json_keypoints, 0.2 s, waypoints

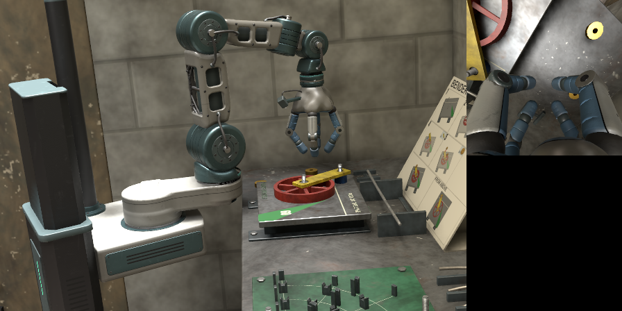R 492 -49 107, -1 -1 -100, 59 81 -1, 43, tips 0 -32 157, 30 0 156, 0 30 156, -30 0 156. Base. Camera -379 -1489 572, 39 88 -27, 90 -43 -9
{"arm": {"points": [493.0, -47.6, 227.0, 473.7, -74.4, 107.3, 510.9, -23.0, 106.6], "thumb": [0.0, -32.0, 156.8], "index": [29.9, 0.0, 156.2], "middle": [0.0, 30.5, 156.2], "ring": [-30.2, 0.0, 156.3]}, "base": [0.0, 0.0, 0.000]}

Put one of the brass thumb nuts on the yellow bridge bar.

{"arm": {"points": [513.5, -4.4, 197.0, 493.4, -29.5, 76.7, 534.0, 22.4, 77.2], "thumb": [0.0, -33.1, 157.1], "index": [32.6, 0.0, 157.1], "middle": [0.0, 32.7, 157.1], "ring": [-32.4, 0.0, 157.2]}}
